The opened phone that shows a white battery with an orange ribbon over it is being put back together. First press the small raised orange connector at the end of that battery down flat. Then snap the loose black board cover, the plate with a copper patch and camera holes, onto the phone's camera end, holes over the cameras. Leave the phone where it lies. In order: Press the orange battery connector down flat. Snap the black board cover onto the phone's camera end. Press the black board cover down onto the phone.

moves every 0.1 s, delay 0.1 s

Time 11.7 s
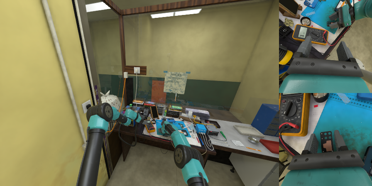C522 R560693453469566569591500541049 L514658448578557524529500404076

R500500500
hold
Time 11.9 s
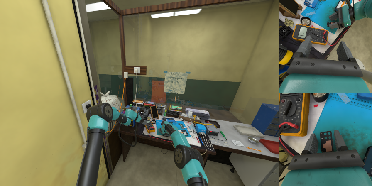C522 R560693453469566569591500541049 L514658448578557524529500404076

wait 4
R500500500500500500481
hold
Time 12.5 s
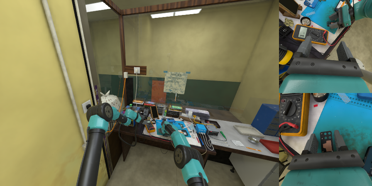C522 R560693453469566569591500541049 L514658448578557524529500404076

hold
hold
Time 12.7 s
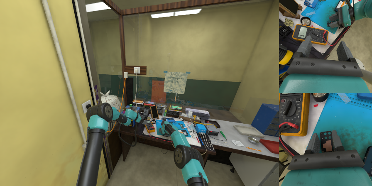C522 R560693453469566569591500541036 L514658448578557524529500404076

hold
R500496500
R500492500500500500493
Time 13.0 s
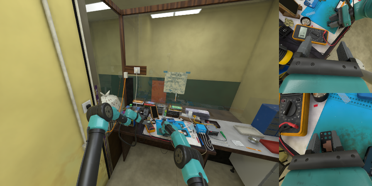C522 R560693453469566569591500541036 L514658448578557524529500404076

R509488500500503500504
R521486499500506500500
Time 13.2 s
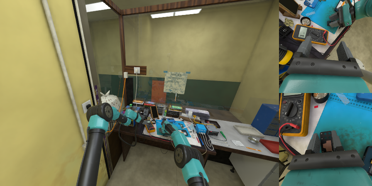C522 R560691453469566569591500540036 L514658448578557524529500404076

R535486497500508500500
R543490496500509500500
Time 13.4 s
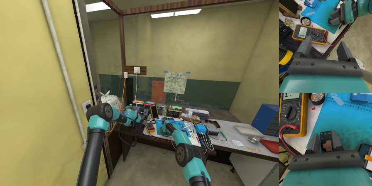C522 R566687453473565571594500535036 L514658448578557524529500404076

R547493497500510499500
R548496497500511499500
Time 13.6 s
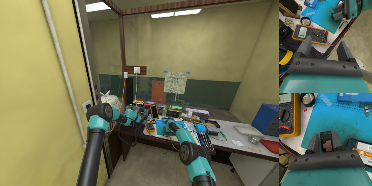C522 R576685452478566572596500529036 L514658448578557524529500404076

R548497496500511500500
R548498496500511500500
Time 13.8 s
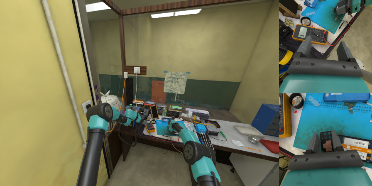C522 R587685451485566574598500521036 L514658448578557524529500404076

R548498496500511500500
R548501496500510500500
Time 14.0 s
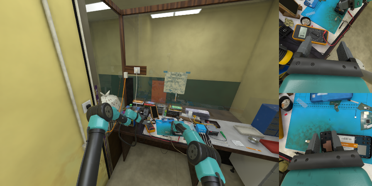C522 R598684450491566575599500512036 L514658448578557524529500404076

R549503496500511500500
R548505496500511500500
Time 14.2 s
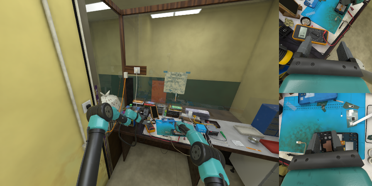C522 R608684449496566575600500505036 L514658448578557524529500404076

R539506497501508500500
R527508498501505499500
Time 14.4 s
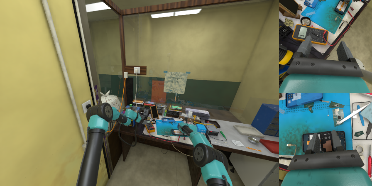C522 R616685448501566575600500498036 L514658448578557524529500404076

R515508499500503499500
R504508500
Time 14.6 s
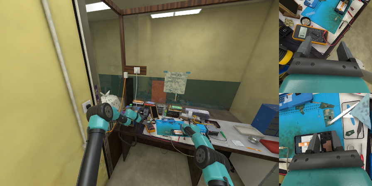C522 R623687448505565575600500494036 L514658448578557524529500404076

R500504501
R500503500
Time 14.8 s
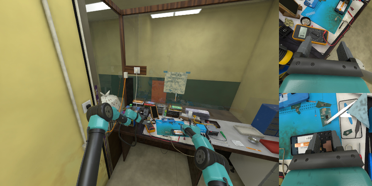C522 R624689448505566575600500493036 L514658448578557524529500404076

R500502500
R500502500
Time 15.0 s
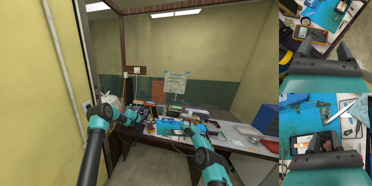C522 R624689448505566575600500493036 L514658448578557524529500404076

hold
hold
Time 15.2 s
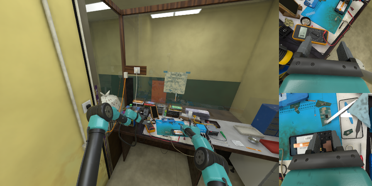C522 R624689448505566575600500493036 L514658448578557524529500404076

hold
R500502500
R500503500500499500500
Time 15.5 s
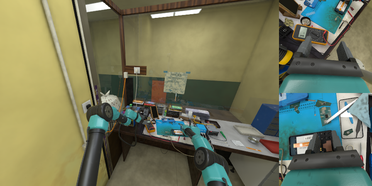C522 R624690448505566575600500493036 L514658448578557524529500404076

R500504500
R501503500
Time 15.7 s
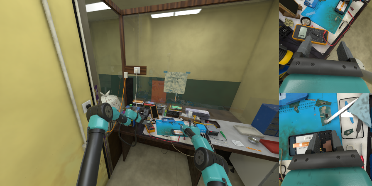C522 R624690448505565575600500494036 L514658448578557524529500404076

R501503500
R500502500
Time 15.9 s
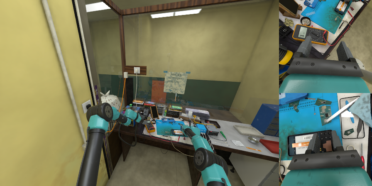C522 R624691448505566575600499494036 L514658448578557524529500404076

R500500500
hold
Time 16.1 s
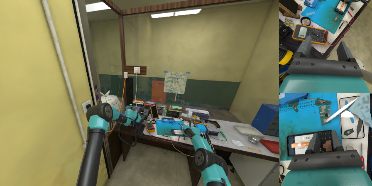C522 R624691448505565575600499494036 L514658448578557524529500404076

hold
hold
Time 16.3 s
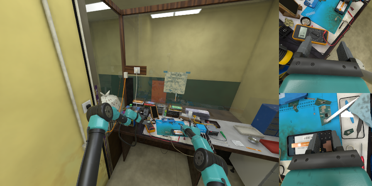C522 R624691448505566575600499494036 L514658448578557524529500404076

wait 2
R500500500500500500510
R499500500500500500506
hold
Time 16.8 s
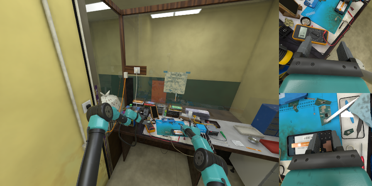C522 R624691448505566575600499494038 L514658448578557524529500404076

hold
hold
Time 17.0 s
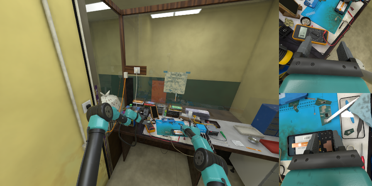C522 R624691448505565575600499494042 L514658448578557524529500404076

R500497500
R500495500
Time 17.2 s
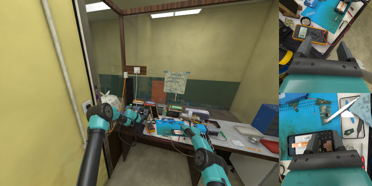C522 R624691448505566575600500494042 L514658448578557524529500404076

R500496500
R500499500
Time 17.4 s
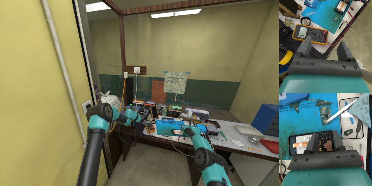C522 R624690448505565575600500494042 L514658448578557524529500404076

hold
hold
R500500500500500500460
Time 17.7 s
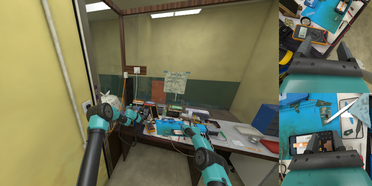C522 R624690448505566575600500494042 L514658448578557524529500404076

R500500500500500500460
R500501500500500500462
